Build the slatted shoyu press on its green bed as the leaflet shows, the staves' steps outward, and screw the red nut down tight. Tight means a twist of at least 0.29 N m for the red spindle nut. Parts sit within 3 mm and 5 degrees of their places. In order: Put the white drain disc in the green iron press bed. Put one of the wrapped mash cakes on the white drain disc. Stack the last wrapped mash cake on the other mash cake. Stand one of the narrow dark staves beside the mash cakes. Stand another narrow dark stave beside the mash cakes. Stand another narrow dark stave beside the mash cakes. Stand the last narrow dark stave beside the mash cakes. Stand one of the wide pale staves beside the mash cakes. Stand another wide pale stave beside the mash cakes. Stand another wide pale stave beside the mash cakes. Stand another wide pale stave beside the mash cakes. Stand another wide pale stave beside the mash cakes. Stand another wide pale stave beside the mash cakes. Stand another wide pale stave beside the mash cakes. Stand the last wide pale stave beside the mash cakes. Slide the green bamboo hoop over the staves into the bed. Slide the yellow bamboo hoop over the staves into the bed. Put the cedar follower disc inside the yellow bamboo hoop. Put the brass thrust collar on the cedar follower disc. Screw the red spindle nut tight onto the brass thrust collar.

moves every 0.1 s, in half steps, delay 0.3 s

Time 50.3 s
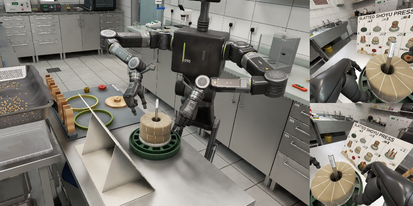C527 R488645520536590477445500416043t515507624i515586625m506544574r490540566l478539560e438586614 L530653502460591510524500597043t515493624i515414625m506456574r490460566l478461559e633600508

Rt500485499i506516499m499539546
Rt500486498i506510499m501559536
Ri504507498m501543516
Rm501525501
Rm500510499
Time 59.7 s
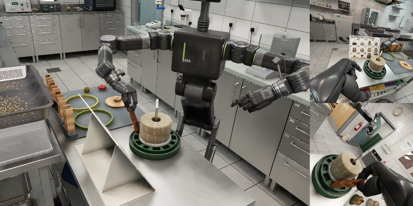C527 R478641514515593467584471455004t515538624i523556626m506556625r490543556l478542551e438592614 L591613483460570559583500556043t515493624i515414625m506456574r490460566l478461559e675590530

R534502509493500523500
R525508509496500517500e506468487
R517510508497500510500e505480489
R509512505e505490489
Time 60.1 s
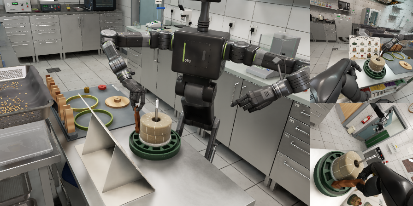C527 R485641516496593463589486456004t515538624i523556626m506556625r490543556l478542551e438585613 L591613483460570559583500556043t515493624i515414625m506456574r490460566l478461559e675590530

R505510503
R501516506
R501508504500500500500
R501504504
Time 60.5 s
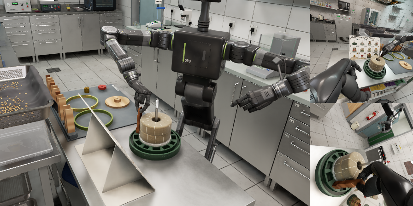C527 R489643517488591461589492456004t515538624i523556626m506556625r490543556l478542551e439580612 L591612483460570559583500556043t515493624i515414625m506456574r490460566l478461559e675590530

hold
hold
hold
Rt502511497i499494498m500495498
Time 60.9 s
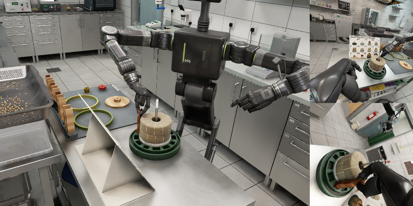C527 R489645517488591461589493456004t515538624i523556626m506556625r490543556l478542551e439581611 L591613483460570559583500556043t515493624i515414625m506456574r490460566l478461559e675590530

R498498502t501500500i500499500m500499500
R498496502t500499500i500501500m500501500
R498494502t500499500i500502500m500502500
R500482502t500499500i500502500m500502500
R497462505t500498500i500503500m500503500
R483434510498502500500t500493500i500508500m500507500r500499504l500499502
R462418519500506500500l501497503
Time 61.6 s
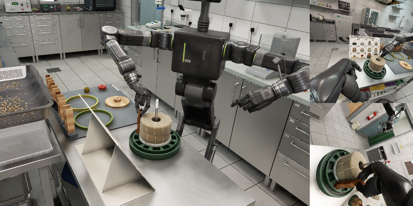C527 R489645517488592461590493456008t515535625i524557626m506558626r490543556l478542551e439581611 L591613483460570559583500556043t515493624i515414625m506456574r490460566l478461559e675590530

R426440534500510500500r500498506l501498505e487486564
R394480551500514500500r500500504e485502581
R375504558500518502500i500500499r500501503l500500502
R373510560500518502500r500500502l500500502
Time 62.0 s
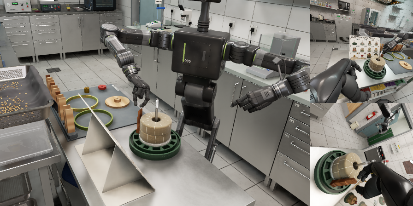C527 R486634518487591461589493454020t515530625i524564626m506564626r490542559l478540553e438577616 L591613483460570559583500556043t515493624i515414625m506456574r490460566l478461559e675590530

R373510558500518502500
R375508558500518500500r500499501l500500502
R377506557500518502500r500499501e503514564
R375506558500518502500r500499501e505510554
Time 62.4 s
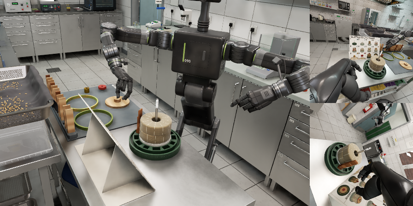C527 R463632528482591463583493445023t515528625i524566625m506566626r490542563l479539557e435580633 L591613483460570559583500556043t515493624i515414625m506456574r490460566l478461559e675590530

R373508558500520502500r500500501e506506546
R375510558500520502500r500500501
R376506555500518502500
R374508556500518502500 L500498502
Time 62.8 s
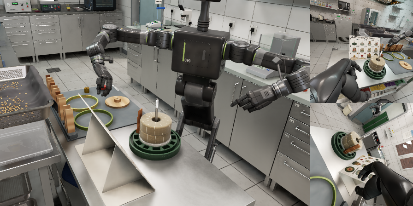C527 R437634539477591465576494435023t515528625i524566625m506566626r490540565l478539559e435583646 L591612483460570559583500556043t515493624i515414625m506456574r490460566l478461559e675590530

R374508556500518502500
R374508556500518502500
R376508555500518502500e496502482
R382510553500518502500e492502471
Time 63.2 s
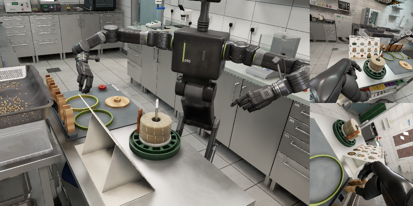C527 R411636550473591468567494426023t515528625i524566625m506566626r490540566l478539559e436586652 L591613483460571559583500556043t515493624i515414625m506456574r490460566l478461559e675590530

R407528543500514502500e494506469
R441548528502510502500
R472550514
R492540503
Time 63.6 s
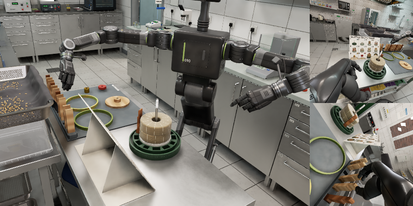C527 R385638561468591472557494418023t515528625i524566625m506566626r490540566l478539559e435587649 L590612483460571559583500556043t515493624i515414625m506456574r490460566l478461559e675590530

R500522500
hold
hold
hold
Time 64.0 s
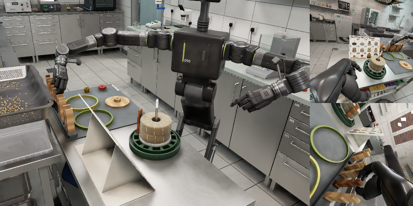C527 R377647565467591474553495416023t515528625i524566625m506566626r490540566l478539559e435590644 L590613483460571559583500556043t515493624i515414625m506456574r490460566l478461559e675590530

hold
Rt500504500i500498501m500497500
Rt500506500i500496501m500494500
Rt500506500i500495500
Rt500505500i500493500m500494500
Rt500505500i500493500m500494500
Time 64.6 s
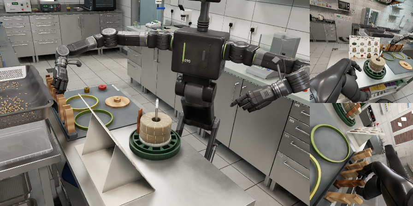C527 R377649565467591474553495416022t515529625i524565625m506565626r490540566l478539559e435590644 L590613483460571559583500556043t515493624i515414625m506456574r490460566l478461559e675590530

Rt500505500i500493500m500494500
Rt500501499i500494499m500499499
Rt501509497i499495498m500496498
Rt502518493i498493497m499493496r500500497l501501498
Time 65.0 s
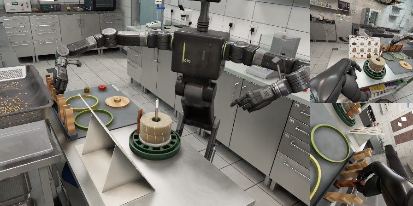C527 R377649565467591474553495416008t515535625i524558626m506557626r490540566l478539559e435590644 L590613483460571559583500556043t515493624i515414625m506456574r490460566l478461559e675590530

Rt503524491i498491496m499490495
R502494502r500500497l501501497
R502480502i498489496m500490495r500500497
R505462503l500500498
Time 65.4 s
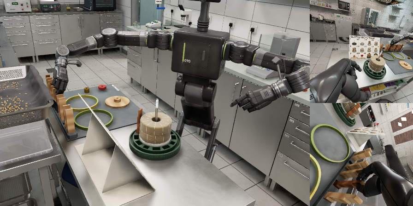C527 R377649565467591474553495416005t515536624i524555626m506556625r490540565l478539559e435590644 L590613483460571559583500556043t515493624i515414625m506456574r490460566l478461559e675590530

R522438513r500500497l500500498
R546420524
R578416528498506498500r500501497l500501498
R602420520497512496500
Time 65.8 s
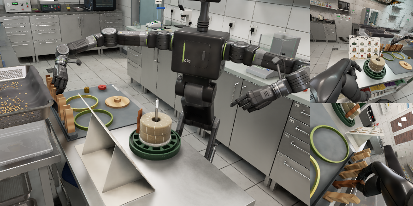C527 R377646565467591474553495416004t515537624i525555626m507556625r490540561l479540555e435589645 L590613483460571559583500556043t515493624i515414625m506456574r490460566l478461559e675590530

R611420501497516492500r500501498l500501498
R610416481497520492500
R607416469497522490500t503522491r499501498l500501498
R607418467497522490500
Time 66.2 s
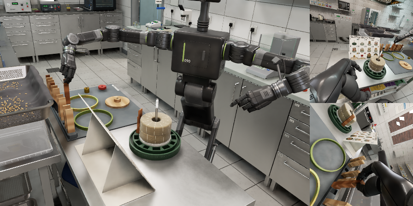C527 R390630569466591475550494413004t515537624i525555626m507556625r490541558l478541553e438587662 L590613484460571559583500556043t515493624i515414625m506456574r490460566l478461559e675590530

R611426469497524490500
R617436468497526490500
R623450467495528491500
R627460466493528491500
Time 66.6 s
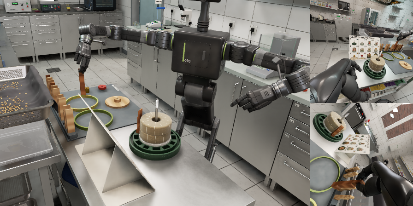C527 R412614565467592477536490407004t515537624i525555626m507556625r490542556l478542551e441587669 L591613484460571559583500556043t515493624i515414625m506456574r490460566l478461559e675590530

R630476464493528491500e486474459
R632486464492530489500e484464440
R634494463493530491500e481452422
R630500464493530491500
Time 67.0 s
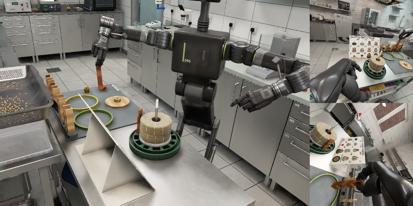C527 R437603560468593480518485403004t515537624i525555626m507556625r490542556l478542551e440585666 L591613484460571559583500556043t515493624i515414625m506456574r490460566l478461559e675590530

R632498464491530493500
R634498463491530493500
R634498463489530493500e529418326
R632498464489532493500
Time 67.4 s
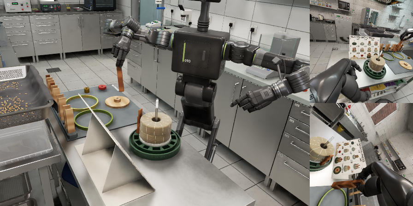C527 R463601553469593482497480402004t515537624i525555626m507556625r490542556l478542551e436576651 L591613483460571559583500556043t515493624i515414625m506456574r490460566l478461559e675590530

R631498466489532495500
R633502466489530495500t504522491i497489495m498489495r500501500e618410328
R621526469492526497500e638404362
R599554472492524499500e645418391
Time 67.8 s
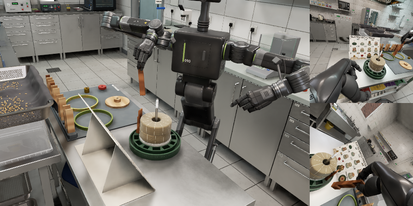C527 R490601546469593482476473407004t515537624i525555626m507556625r490542556l478542551e442561617 L591613483460571559583500556043t515493624i515414625m506456574r490460566l478461559e675590530

R554592482496514499500e606472417
R517618490498506498500e559526429
R493628495e525562436
R491622495e520574439
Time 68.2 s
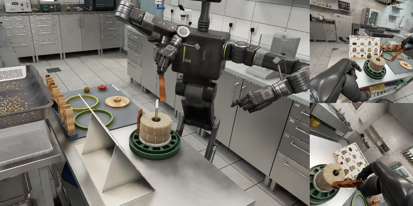C527 R515606539467593482458468415004t515537624i525555626m506556626r490543556l478542551e468544588 L591613483460570559583500556043t515493624i515414625m506456574r490460566l478461559e675590530

R493590495e516558455
R497558496
R500526500
hold
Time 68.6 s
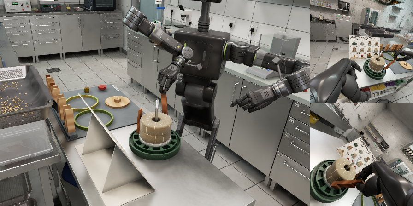C527 R516631537467593482456468416004t515537624i525555626m506556626r490543556l478542551e477552575 L590613483460571559583500556043t515493624i515414625m506456574r490460566l478461559e675590530

hold
hold
hold
hold
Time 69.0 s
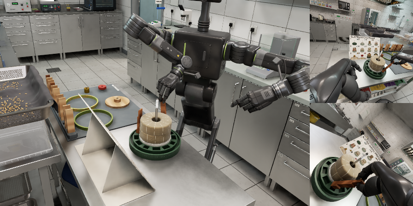C527 R516639536467593482456468416004t515537624i525555626m506556626r490543556l478542551e478558571 L591613483460570559583500556043t515493624i515414625m506456574r490460566l478461559e675590530

hold
hold
hold
R497498505
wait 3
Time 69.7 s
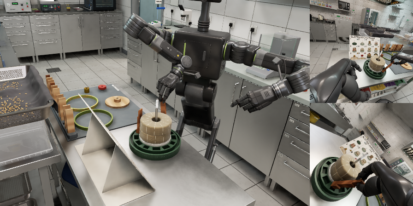C527 R516639536467593482456468416004t515537624i525555626m506556626r490543556l478542551e478558571 L591613483460570559583500556043t515493624i515414625m506456574r490460566l478461559e675590530

R499506504498502502500
R499512506496504503500
R499512506
R497506506
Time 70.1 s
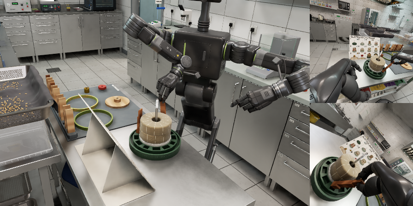C527 R516639537467593482456468416004t515537624i525555626m506556626r490543556l478542551e477558572 L591613483460570559583500556043t515493624i515414625m506456574r490460566l478461559e675590530

R495504509
R496502513502500502500
R497500508504500501500
R500498500510500503500
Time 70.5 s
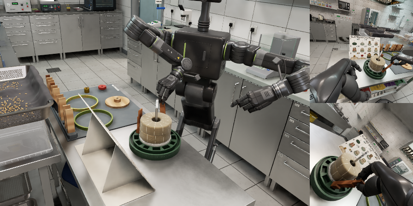C527 R516641537466592481455466418004t515537624i525555626m506556626r490543556l478542551e479560570 L591613483460570559583500556043t515493624i515414625m506456574r490460566l478461559e675590530

R502496484519500503500
R504494471525500505500
R507496463527500504500
R507498463529500504500
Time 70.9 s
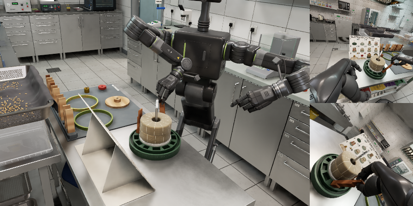C527 R515641538465592486455470416004t516537624i525555626m506556626r490543556l478542551e479560570 L591613483460570559583500556043t515493624i515414625m506456574r490460566l478461559e675590530

R508502467527500504500e523498489
R506504471523500505500
R505508479515498504500
R502510486510498503500
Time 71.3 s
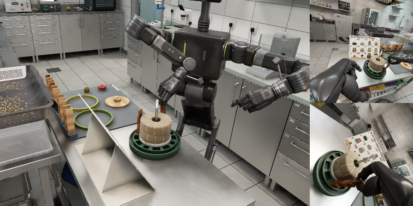C527 R517641531461592504456485412004t516537624i525555626m506556626r490543556l478542551e480559569 L591613483460570559583500556043t515493624i515414625m506456574r490460566l478461559e675590530

R501512494
R499512496
R500510500
R500508500
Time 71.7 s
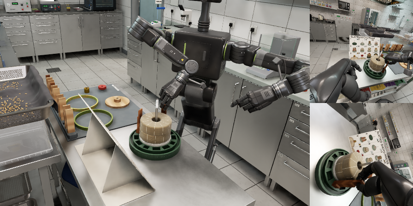C527 R518643527458590514457494410004t516537624i525555626m506556626r490543556l478542551e484560567 L591613483460570559583500556043t515493624i515414625m506456574r490460566l478461559e675590530

hold
hold
hold
Rt502511496i498494498m500494497
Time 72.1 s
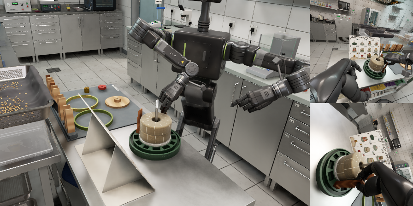C527 R518645526458590513457493410004t515537624i525555626m506556626r490543556l478542551e485562566 L591613483460570559583500556043t515493624i515414625m506456574r490460566l478461559e675590530

R499498504t500499500i500499500m500499500
Ri500501500m500501500
R499494504t500499500i500502500m500502500
R498482502t500499500i500503500m500503500
R496464503500502500500t500498500i500503500m500503500
R485436508498506498500t500493500i500508500m500508500r500499504l500498503
